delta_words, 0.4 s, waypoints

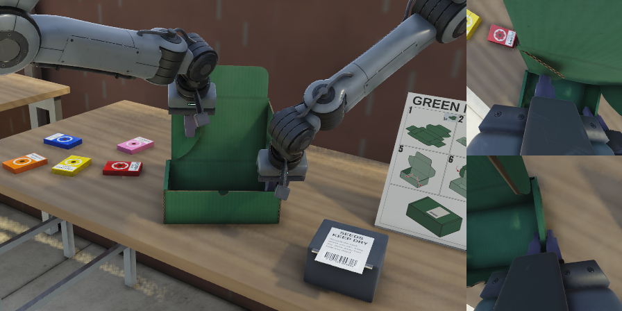R 114 473 935, -4 86 51, 99 -1 10, 14. L -77 360 993, -7 86 50, 99 1 12, 0. Base. Camera 525, 2 39 92, 100 -5 0

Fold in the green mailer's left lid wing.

R down 5 near 1 ccw 1 close 4 L left 2 up 1 away 23 tipaway 0 B500500500
